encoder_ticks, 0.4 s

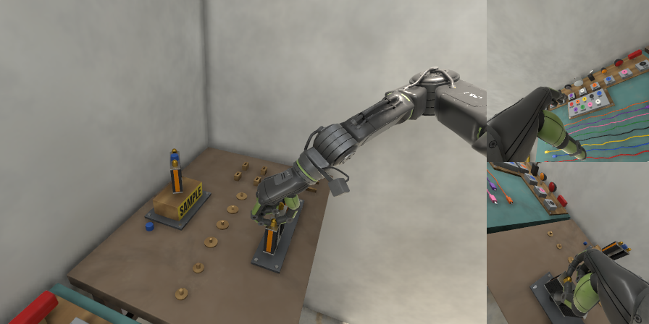R joints 27 89 -44 131 52 -48 45, 389 -327 107, 1 0 -100, 99 17 1, 2, tips 15 34 106, 20 58 108, 7 43 64, -10 41 57, -22 41 52. L joints 86 54 -43 97 68 -103 31, 511 320 382, 0 0 -100, -100 0 0, 96, tips 15 12 123, 21 -106 124, 4 -106 125, -13 -107 122, -28 -104 102. Torso joints 438. Base. Camera 401 137 547, 11 -85 -52, -99 -14 3
2356,3064,1551,3533,2644,1499,2558,2,15,34,106,20,58,108,7,43,64,-10,41,57,-22,41,52,3022,2662,1558,3156,2824,871,2402,96,15,12,123,21,-106,124,4,-106,125,-13,-107,122,-28,-104,102,438,0,0,2048

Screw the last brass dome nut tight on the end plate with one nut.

2354,3051,1554,3550,2594,1451,2646,0,20,50,96,21,43,98,7,44,63,-10,42,57,-21,41,52,3022,2661,1558,3156,2823,871,2402,96,15,12,123,21,-106,124,4,-106,125,-13,-107,122,-28,-104,102,438,0,0,2048
